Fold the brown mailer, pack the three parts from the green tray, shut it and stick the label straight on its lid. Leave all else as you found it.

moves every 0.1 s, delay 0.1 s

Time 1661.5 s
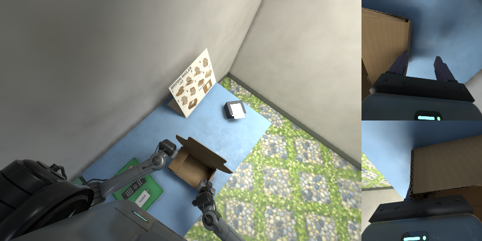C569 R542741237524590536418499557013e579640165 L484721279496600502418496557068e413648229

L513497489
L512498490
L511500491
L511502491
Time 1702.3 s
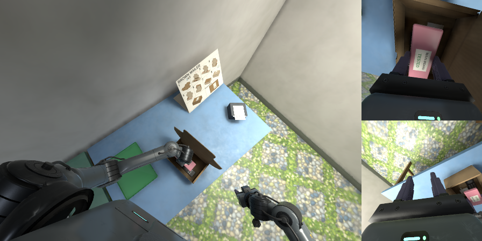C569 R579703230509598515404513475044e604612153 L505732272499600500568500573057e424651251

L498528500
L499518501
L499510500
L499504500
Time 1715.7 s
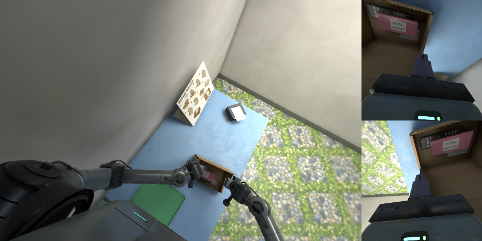C570 R572727238510597521412499547002e588632151 L521727261509597521407501537002e430652247

R493514489514503495500 L497513488513497493500
R494515488514501494500 L496514489513500494500
R495515489513500494500e492503494 L496514490513501494500
R495515490513500494500e488507496 L495515490513500494500
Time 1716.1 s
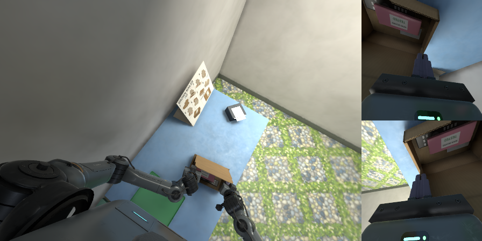C570 R569732234519590540415494552002e587630144 L520732257518590540405505532002e432651252

R496515491513500494500e483510497 L496515491513500493500e517501488
R496515492513500494500e479512498 L496515492513500493500e518501482
R497515493512500494500e478514500 L497515494513500494500e518501476
R498514494511501494500e478514502 L498514495512500495500
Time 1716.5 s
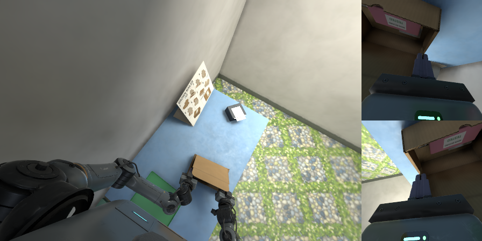C570 R568738230527576559414492550002e580634142 L519738253527577558406508533002e440652247

R499512496510501495500 L498512496510500495500
R499509497508500497500 L498509497508500496500
R499505498504500498500 L499505498504500498500
L500501499501500499500
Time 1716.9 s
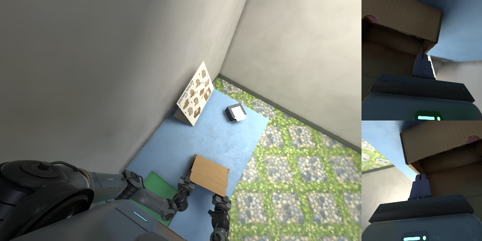C570 R567743229532564570413490549002e571639144 L518743252532564570407509535002e447651236

L500500500
hold
R500500500500500500518 L500500500500500500518
hold
hold
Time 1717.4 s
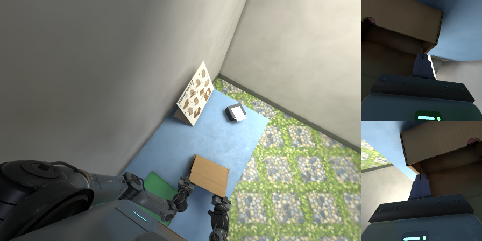C570 R567743228533563571413491549002e570640144 L518743251533563570407509535002e447651234

hold
R499500499 L499499499
R498498498 L497494495
R497495495 L494489489499500500480
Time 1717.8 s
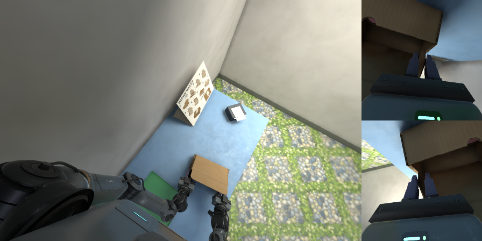C570 R567743228533563570413491549020e570639144 L518743251533563570407509535020e447651235

R496490490 L487486484495499503500
R494486486500501500540 L478487483490497506500
R493483483500501500540 L470498491482495511500e471501525
R491481482500500500540 L466508499476493516500e464499529
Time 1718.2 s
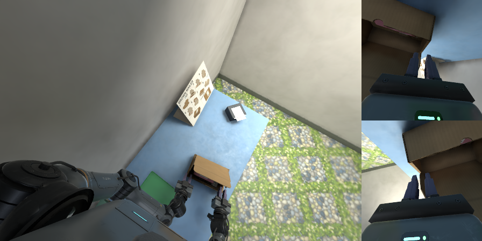C570 R565739224533563570413491549020e572637140 L512738245529570565406508533015e440652238

R490480480500500500540 L466511504473492517500e458498521
R489479477500500499540 L467511503472493517500e455497503
R489480479499497497540 L472509511475499515500e461497490
R491481484498495495537 L479507519478504513500e473498480
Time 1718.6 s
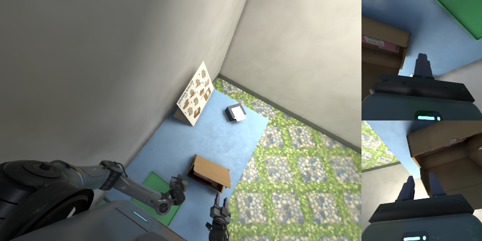C570 R560730215533563570413491549047e574631132 L497742245502594534403494522000e423652246

R493482489497493493500 L489506530483510509500
R493483494494489490500 L505505544491520502500
R494485500492486487500 L519503555497528497500
R495487504492485486500 L526501559499530494500
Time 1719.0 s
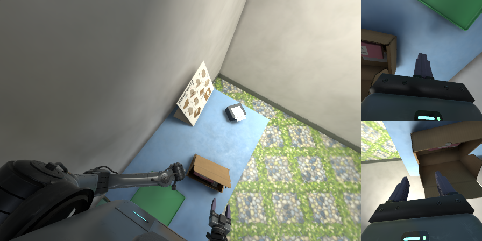C570 R557722209532564570408504539075e577626129 L493744258493599511409489541000e416651240

R497489505493485486500 L527501557500531493500
R497491506492485487500 L527501555500531492500
R497491507492485487500 L530500549500531492500
R498491508492485486500 L535499534500532493500
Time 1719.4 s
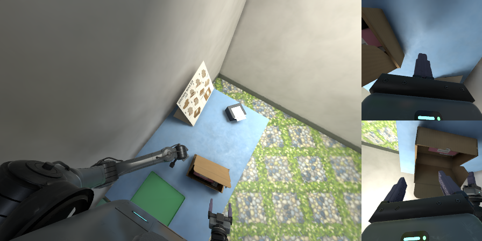C570 R555717211529567569405527514084e581625129 L505745284508599511437497578000e424651249

R498492507492485486500e508499507 L541498515500532493500e529493531
R498492507493485487500 L547497497500532493500
R499492507492486487500 L550496485501533493500
R498493506492486487500 L551496478501533493500
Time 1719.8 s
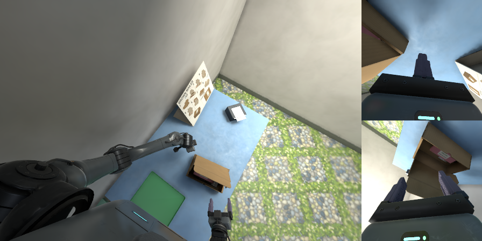C570 R554713215528569567412547489084e584624132 L523745292522597503482501598000e437649262

R497492508492485487500 L549498478500531493500
R498492508492485486500 L548502478500530494500
R499492507492486487500 L539509480501524495500
R498493506493486488500 L521518485500513497500
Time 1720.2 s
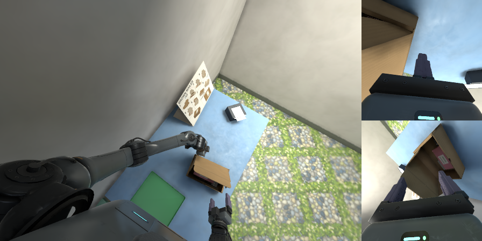C570 R553710218527571565429560464084e585624133 L545744282531595491531499595000e457643267

R498493507493487488500 L505524490501505499500
R498494509493486487500 L498518492505501498500
R499496510493486488500 L496510492509500496500
R500502512493488490500 L494505492509500496500
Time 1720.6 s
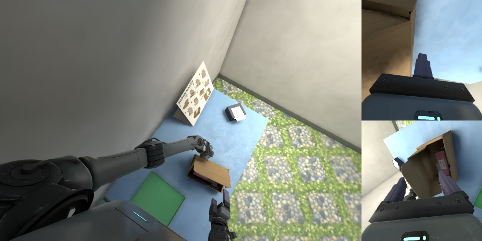C570 R553707221528573562452567443084e586625135 L551752277533594490543494590000e471638265

R503506514495491492500 L497501494506500497500
R506510513498496495500 L499500497
R505512511 L500500498
R505513510
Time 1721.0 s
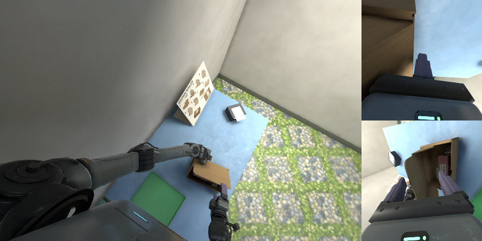C570 R554709227529574561468567433084e585628139 L549753274537593498543484589000e462644262

R505511509
R504508507
R502505503
R500502501
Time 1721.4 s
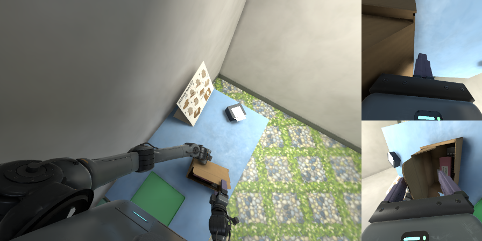C570 R556714231529574561468567433084e585630142 L549753274537593498543485589000e462644262

hold
hold
R500500500
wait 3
R501499500
hold
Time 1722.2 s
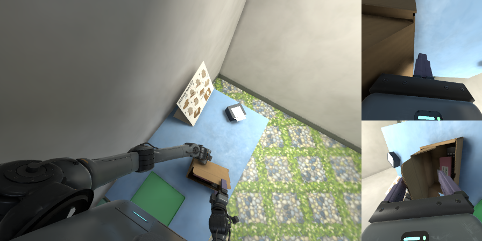C570 R556714231529574561468567433084e585630142 L549753274537593498543485589000e462644262

hold
R500500499500499500500
R500500497500498500500
R501500495500496500500
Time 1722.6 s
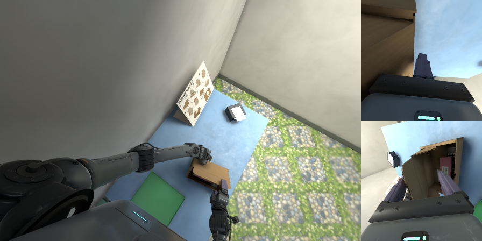C570 R556714231528574561469567433084e585630142 L549753274537593498543485589000e462644262

hold
hold
hold
R500500500500500500460
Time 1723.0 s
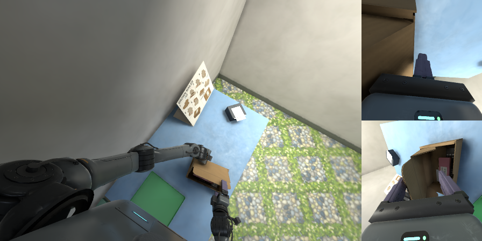C570 R556714230526574562471567432084e587628141 L549753274537593498543485589000e462644262

R500500500500500500460
R500500500500500500460
R500500500500500500460
R500500500500500500460
R500501500500500500460
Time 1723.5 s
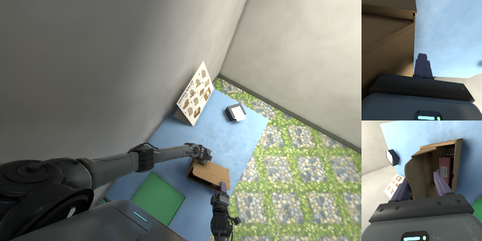C570 R556714230526574562471567432053e587628141 L549753274537593498543485589000e462644262

R500501500500500500461
hold
hold
hold
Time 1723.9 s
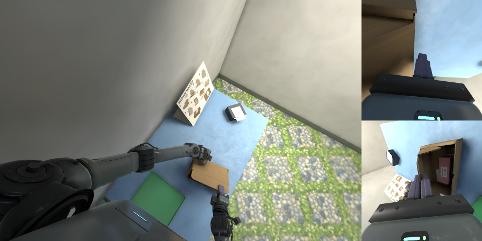C570 R556714230526574562471567432007e587628141 L549753274537593498543484589000e462644262

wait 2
L498500499500498500500
L497500497500497500500
L496500496500497500500
L497500497
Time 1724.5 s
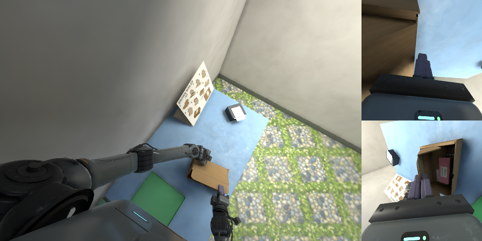C570 R556714230526574562471567432007e587628141 L548753273537593499540484590000e460644261

R499502499505500498500e497503501
R499503497511500495500
R499506496517500493500
R499508495521501491500
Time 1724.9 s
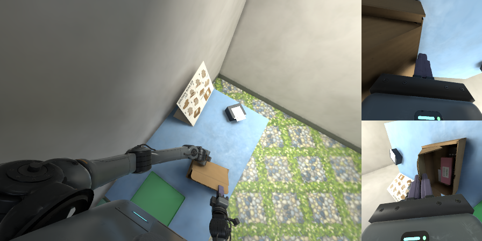C570 R556715230529568567473573437007e585630141 L548753273537593500539484591000e459645261

R498508496524501490500
R498508498525501489500
R499508500525501489500e445526506
R500508500523501490500e436525509 L500500499500500500500
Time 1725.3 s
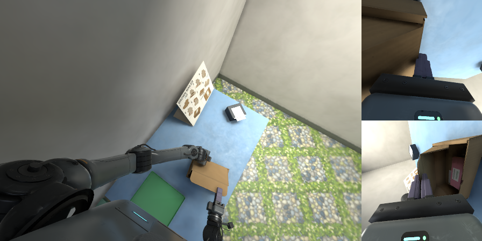C570 R555718227536537586485593466007e571638142 L548753273537593500539484591000e459645261

R500507500518501492500e439521515
R500505501513501494500e448517519
R502504502511502495500e451514527
R503503503511502495500e446514542
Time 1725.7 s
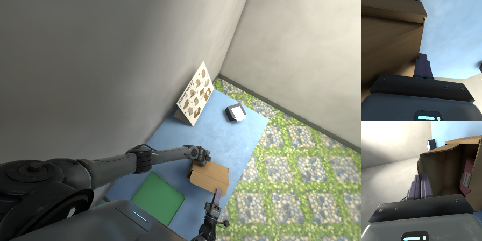C570 R555721227538506592498600494007e547647147 L548753273537593501539484591000e459645261

R502504503509501496500e450510548
R498505500506501497500e464505541
R497506499504502498500e479502526
R497504500504502499533e489500513
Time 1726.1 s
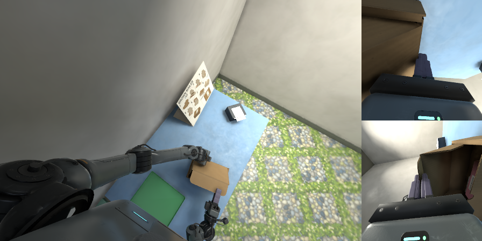C570 R556722227537491592504600508007e528651164 L548753273537593501539484591000e459645261

R499502501501501500500e497500507
R500500502497501501500e501501506
R505496505496501501500e508501496
R506494506496501501500e519499479
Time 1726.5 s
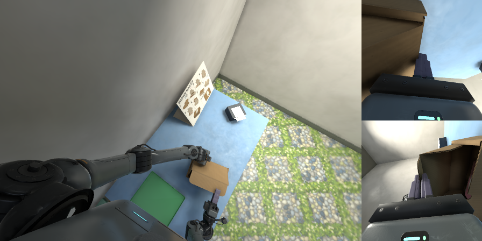C570 R555723227538490592504600509012e525651167 L548753273537593501539484591000e459645261

R502496500495501502500e529497465
R497498496493500504500
R497498496490500505500
R498498496488500505500 L500500500
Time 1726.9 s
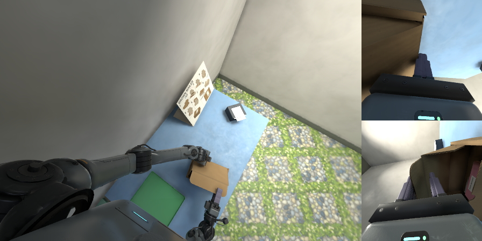C570 R556721228539498592501600501040e538650154 L548753273537593500539484591000e459645261

R498497498487500506500
R499495500484500507500e542480473
R499493499485499506500e534479474
R496492493491499504500
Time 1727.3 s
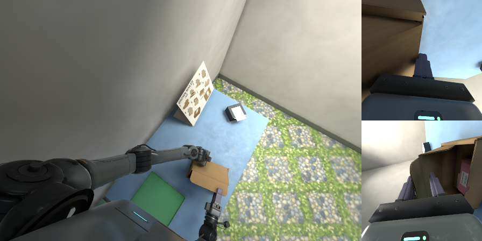C570 R555720227539522589491598480040e558642141 L548753273537593500539484591000e458645261

R493491486496500503460
R489489478497501504500
R487489478499505509500
R486492488502512520500 L500500500501500499500
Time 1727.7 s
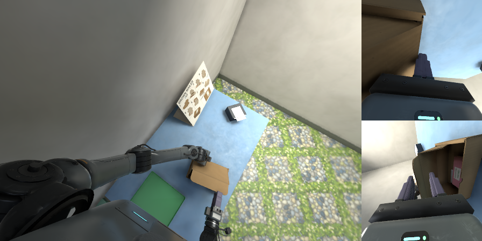C570 R552716221537533587485594470040e564636133 L548753273537593500539484591000e458645261

R486496499504518528500 L499500501502500499500
R487498504505520531500 L499501500502500499500
R486498504505519532500 L499501500502500499500
R486498504505519532500 L499502500502500499500
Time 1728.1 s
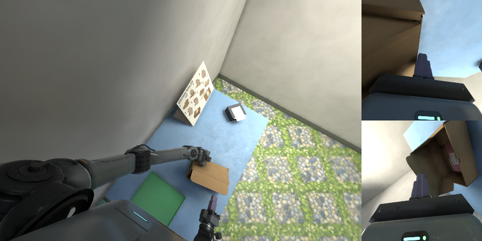C570 R546714219542545579445582483000e559635128 L548753273538592502539482590000e458646261

R486498503505520531500e494499496
R485498504504520531500
R485498504504519531500
R484498504505519532500 L499501499
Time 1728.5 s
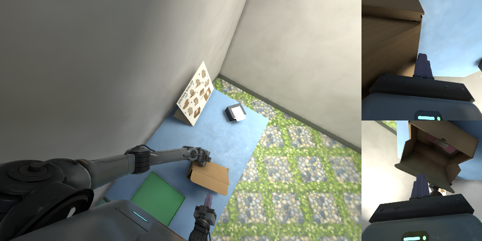C570 R540712221539559570412546510000e556634126 L548753273539592503539481590000e457646260

R485497504505518529500
R488498503503514522500
R492499502502509514500
R497499501501503507500
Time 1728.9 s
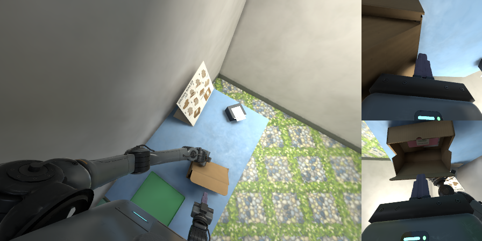C570 R534711222530570565407506536000e555632124 L548753273539592503539481590000e457646260

hold
R500500500500500500500
hold
L500500500501499500500
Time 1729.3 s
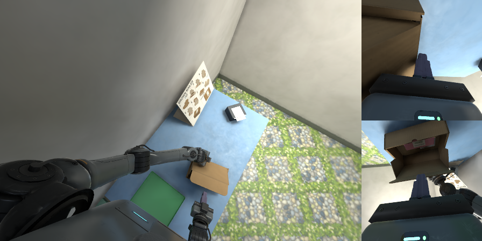C570 R533711223528571565408500539000e555632124 L548753273539592503539481590000e457646260

hold
R500500499
hold
R500500500
